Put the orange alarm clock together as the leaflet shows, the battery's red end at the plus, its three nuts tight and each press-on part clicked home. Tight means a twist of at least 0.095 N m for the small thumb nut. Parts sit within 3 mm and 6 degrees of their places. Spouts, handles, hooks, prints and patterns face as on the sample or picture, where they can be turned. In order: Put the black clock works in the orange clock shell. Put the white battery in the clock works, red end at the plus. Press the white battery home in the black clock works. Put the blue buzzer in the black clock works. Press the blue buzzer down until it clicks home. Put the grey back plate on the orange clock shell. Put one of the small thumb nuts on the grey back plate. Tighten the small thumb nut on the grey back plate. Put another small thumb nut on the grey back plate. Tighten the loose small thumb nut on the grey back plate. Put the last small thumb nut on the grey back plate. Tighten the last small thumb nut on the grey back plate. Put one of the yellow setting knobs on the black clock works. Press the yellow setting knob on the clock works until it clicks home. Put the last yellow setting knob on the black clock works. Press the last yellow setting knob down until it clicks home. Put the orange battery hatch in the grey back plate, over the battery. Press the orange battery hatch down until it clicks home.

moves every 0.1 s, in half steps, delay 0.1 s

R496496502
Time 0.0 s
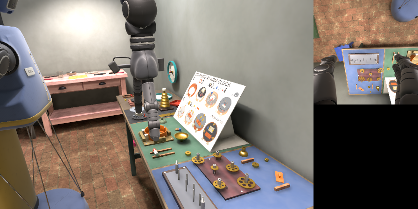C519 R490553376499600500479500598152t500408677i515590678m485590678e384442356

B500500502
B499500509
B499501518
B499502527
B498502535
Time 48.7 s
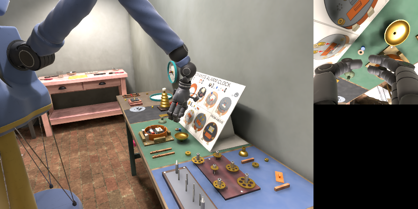C519 R521606493477597509447495415010t500481658i515514660m485514660e455441470

R504522501504490501500t500502501i500501501m500502501
R503522500503492500500i500501500
R500522500502494501500
R497516500502496501500
hold
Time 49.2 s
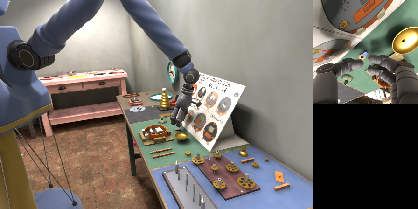C519 R522613493475596509453496412010t500483659i515515660m485516660e459446471

hold
hold
hold
R498498499
hold
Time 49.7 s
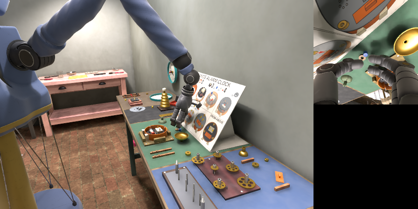C519 R522613493475596509453496412010t500483659i515515660m485516660e459447471

R498498499
hold
R498496499
hold
R498498499
R498508499
R497518500501500498500
R499520502
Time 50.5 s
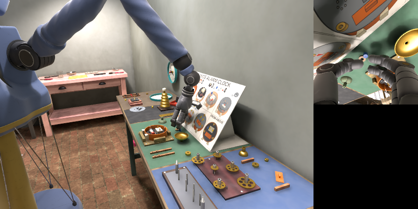C519 R522616493475596510453497412010t500483659i515515660m485516660e460448471

R500514500
R498506499498498499500
hold
hold
hold
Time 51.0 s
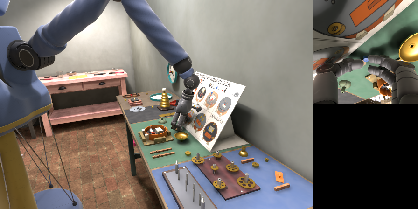C519 R522618493476597509454496411010t500483659i515515660m485516660e461450472

R497498500500498500500t500504500i500496500m500495500
R497498500500496500500t500505500i500495500
R497498500501496498500t500505500m500495500
Rt500500499i500500499m500494499
Rt500501498i500497498m500499499
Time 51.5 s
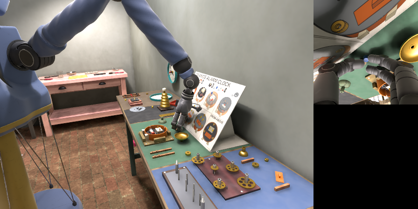C519 R522618493476597509456497410004t500486660i515514661m485510660e461450472

Rt500503497i500495497m500498498
Rt500506497i500494497m500498498
Rt500506497
Ri500493497m500498499
Rt500506497i500492496
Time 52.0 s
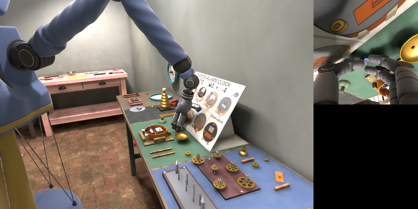C519 R522618493476597509456497410002t500486659i515515661m485507658e461450472

R497492498
R494476498500506500500m500499500
R487460497498516499500
R465446496497536498500e468462475
R442442493497554498500e451450459
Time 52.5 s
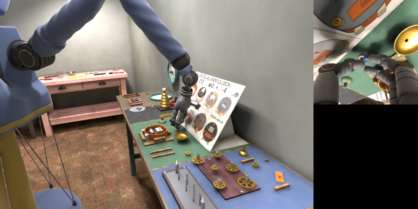C519 R518611493478597511443496418002t500487659i515515661m485506658e455442468

R422444490498566499500e441438462
R409452490500572500500e434442454
R411466491502572501500e433464430
R419484490503570502500
R443506491505560504500
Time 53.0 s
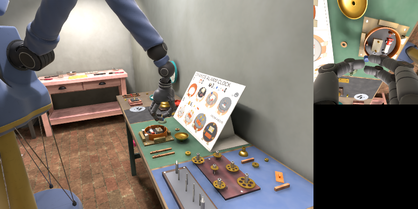C519 R496601491491597521404497471001t500487659i515515661m485506658e435428451

R470520497505546504500
R489516501502526504500
hold
hold
hold
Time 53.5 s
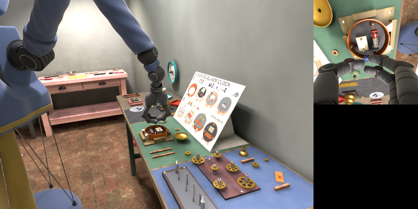C519 R493604490494597525400495493001t500487659i515515661m485506658e432430444

hold
R498508499i500491495
R499518502
R499524502
R499522502500500497500
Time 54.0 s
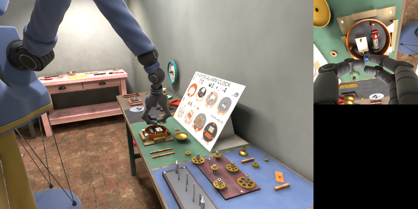C519 R493608490494597525400495493001t500487659i515515661m485506658e434433444

R497516500
R497510500
R497506500
hold
hold
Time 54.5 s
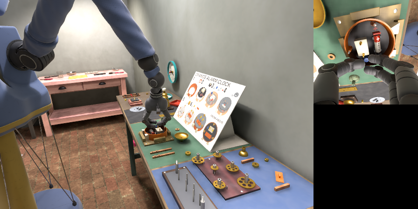C519 R492611490495597525400496493001t500487659i515515661m485506658e436435444

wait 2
R499500502
R499504502
R498504499
R497498500
hold
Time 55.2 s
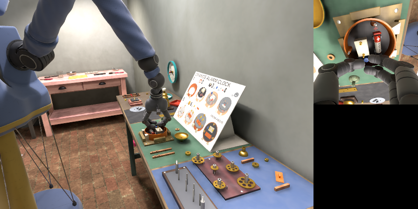C519 R492612491494597525400496493002t500486659i515515661m485506658e436435444

hold
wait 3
Rt500504498
R498498499t500502499i500496498
R498496499t500499500i500501500
Rt500498500i500502500m500502500
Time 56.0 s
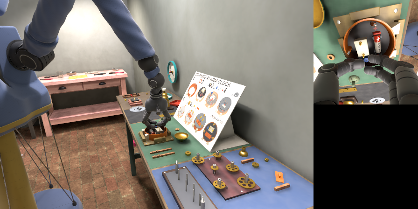C519 R492611490495597525400496493002t500486659i515515661m485506658e436435444

Rt500497500i500503500m500503500
Ri500502500m500506501
Ri500499499m500506501
R499494502
R499490502m500503501
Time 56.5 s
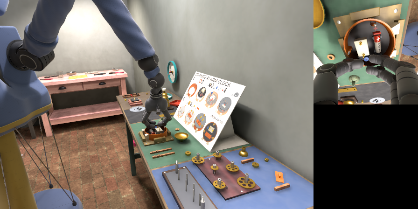C519 R493611490495597525400496493008t500483659i515516660m485512659e436435444

R498486503507486501500t500501500
R497484508518466503500i500499500
R499486512525456504500m500501501
R500490510527454501500
R499492507521468499500
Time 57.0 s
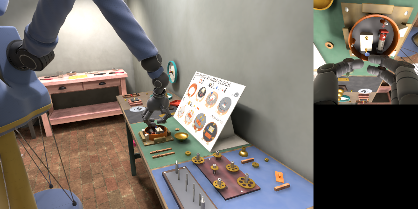C519 R492608493482591538408499460008t500484659i515515660m485514660e437437443

hold
hold
hold
hold
hold
hold
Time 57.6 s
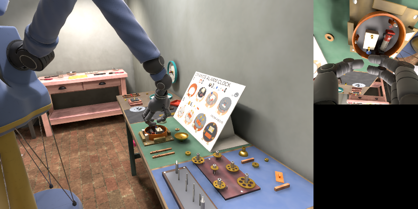C519 R492608493482590540409500458008t500484659i515515660m485514660e437438442

R499500502
hold
R499498502
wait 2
R497498500
R497502500
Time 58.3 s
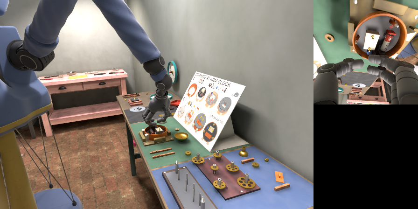C519 R492608493482590540409500458008t500484659i515515660m485514660e438438442

R497506500
R497508500
R496508502
R496506502
R498508503
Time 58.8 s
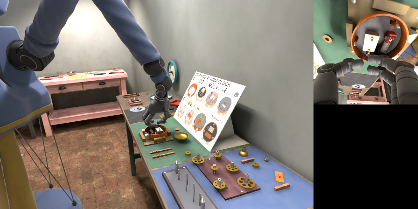C519 R492610493482590540409500458007t500484659i515514658m485514660e439439443

R498512503i500501502
R499514502i500502503
R500516503i500502504
R499520504t500499500i500503505
R498522503i500503506
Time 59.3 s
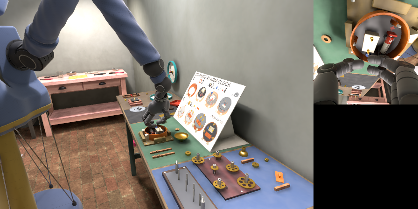C519 R492611494482590539409500458006t500485658i515513656m485514660e440440443

R498524503i500503507
R499524504t500499502i500504508
R500500500502500501500i500504509
Rt500499503i500505510
Rt500500501i500505508
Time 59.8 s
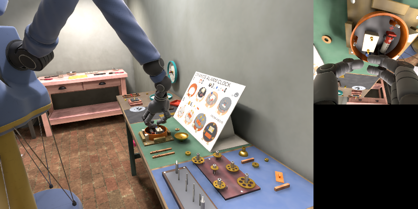C519 R492610493482591538409499459008t500483659i515513659m485514660e439439444

Ri500505508
Rt500501499i500506508
hold
R499502502503498500500t500498499i500510507m500502500
R498486503i500511507
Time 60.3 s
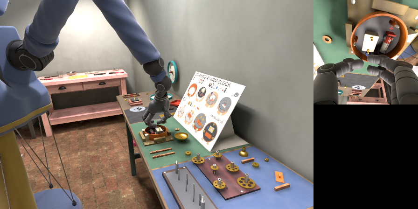C519 R492610493482591538409500458007t500484659i515513661m485514660e439439443

R495472514502492497500t500498500i500511506m500502500
R485468536503474490500i500508502
R475472562502460481500i500497496
R467486585501452476500i500494494
R465498597500448474500i500494495
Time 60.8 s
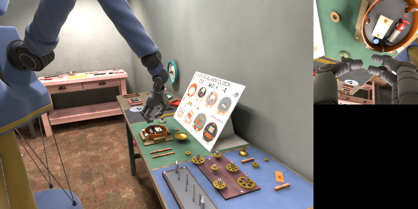C519 R486604509484593534429513431013t500482659i515519662m485516660e438431452

R464504601498444476500
R462506605498438476500
R461506606498434476500
R461504606498434476500
R461504606497432478500
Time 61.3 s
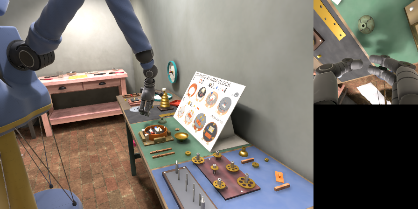C519 R477607535487596523480521404012t500482659i515517661m485516660e446427472

R460504603496430479500
R460504603496430482500
R462504605496430482500
R462506602495432484500e543540562
R460506601493434487500e558574527
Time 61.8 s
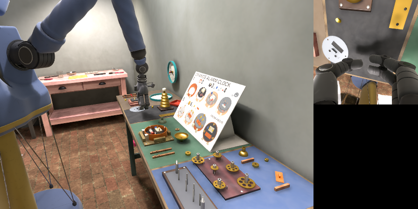C519 R467609564493599511548513413012t500482659i515517661m485516660e455431494

R461506599493436489500e568600510
R466508593495438491500e569612516
R471510576495446491500e562612521
R476514557493452492500e552600528
R485518536494458495500e531562542
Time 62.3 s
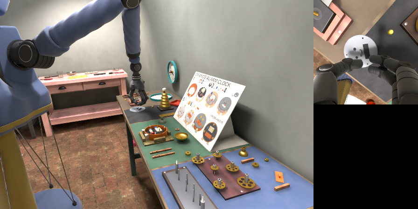C519 R459613587498600501588503453012t500482659i515517661m485516660e472458501

R490520520495468496500
R493510509498482499500
hold
hold
hold
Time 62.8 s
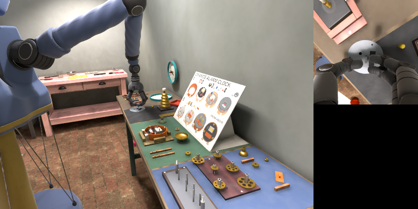C519 R458616589499600498594501467012t500482659i515517661m485516660e473460507

hold
hold
R498496499
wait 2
R497498498501500498500
R497508498502502497500
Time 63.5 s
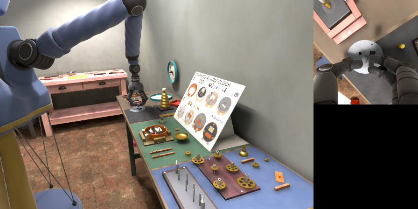C519 R458616589499600499594500466012t500482659i515517661m485516660e473460506

R496520499502502497500
R497524500
R498518499
R498508499
R497500498
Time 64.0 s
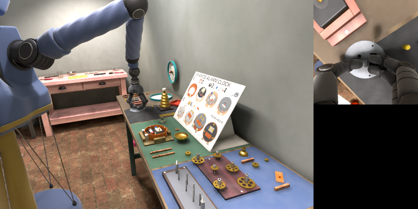C519 R458621589500600500594500466012t500482659i515517661m485516660e474464508

hold
hold
R498500499t500503500i500495500m500496500
Rt500504500i500494500m500495500
Rt500504500m500495500
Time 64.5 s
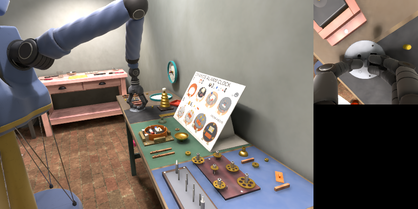C519 R458622589500600500594500466007t500484659i515514661m485514660e474464508

R497498500t500504500i500494500m500495500
Rt500504500i500494500m500495500
Rt500500499i500499499m500499499
R498498499t500502498i500498498m500498498
Rt500505496i500496497m500496497
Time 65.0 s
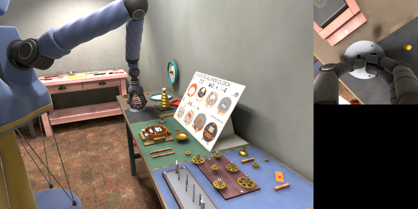C519 R458622589500600500594500466002t500486659i515510660m485510660e475464508

Rt500506496i500495497
Rt500507496i500495497m500495497
R497494498m500495498
R498480496500506500500t500506497i500495498
R500466490500512500500
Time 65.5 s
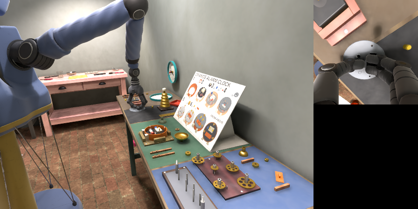C519 R458619589500600500593500463000t500487658i515509660m485510660e474463507

R506464469500524500500e482456478
R512468446500538500500e465426486
R518472428500546500500e457412484
R524478417500548500500e463436463
R527480407500552500500e469462438
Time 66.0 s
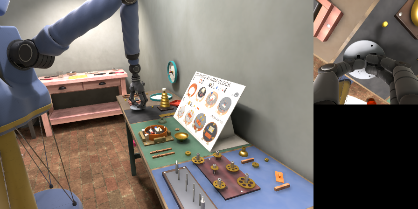C519 R463613574500600500575500434000t500487658i515509660m485510660e465445499

R528484402500556500500e472474428
R527484400500560500500e469472433
R528484398497562500500
R528484398497564500500
R528482398500566500500
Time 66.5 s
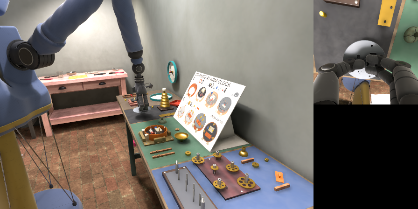C519 R471609546500600500525500403000t500487658i515509660m485510660e455435480

R527482397500566500500
R530482396497566500500
R528484398497566500500
R528484395497566500500
R530482396498564499500
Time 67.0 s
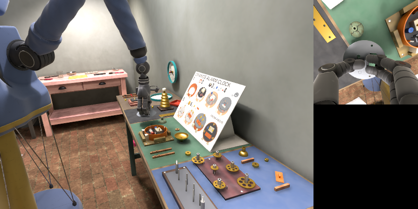C519 R481604514500600500456500410000t500487658i515509660m485510660e443428464

R528484398500562500500
R527484400499560502500
R528486402497558500500
R523492414498554499500
R520498429498550499500
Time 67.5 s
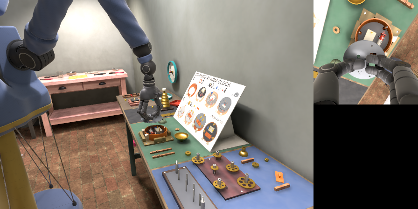C519 R488602488500600500414500448000t500487658i515509660m485510660e433426451

R515506448497544500500
R508514471499536502500
R501512488500522500500
R500504497498508499500
hold
